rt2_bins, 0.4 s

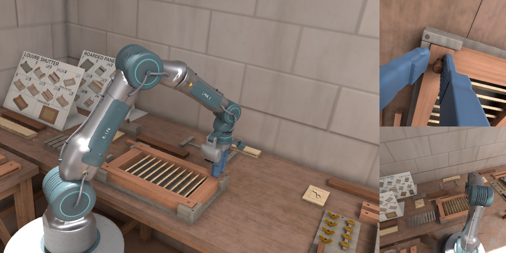R 388 -393 66, -3 1 -100, -94 33 3, 21. Base. Camera -753 -432 761, 90 12 -42, 18 -98 10

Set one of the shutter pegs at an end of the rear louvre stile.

0 126 129 142 128 128 128 195 128 128 128
